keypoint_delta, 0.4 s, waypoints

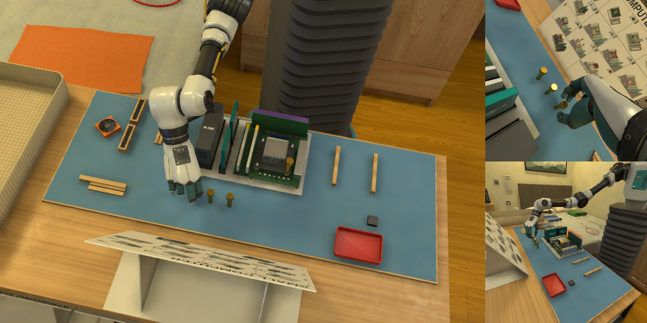R -74 1053 625, 0 100 0, 31 0 -95, 30, tips 15 24 124, 24 69 125, 6 69 125, -10 40 66, -22 39 59. Base. Camera 1113, 4 83 55, 100 -5 0

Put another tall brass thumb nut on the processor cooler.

R500501500504499488497499511t500507500i500494500m500493500r500500500l501500499 B500500500
